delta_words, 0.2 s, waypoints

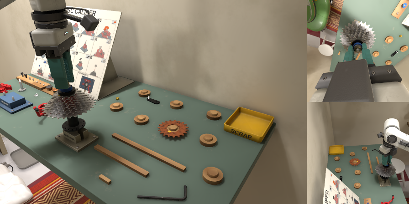R -210 227 526, 0 100 0, 7 0 100, 25. Base. Camera 395, -1 48 88, 100 2 0

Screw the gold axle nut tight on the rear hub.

R right 0 ccw 1 close 23 B500500500
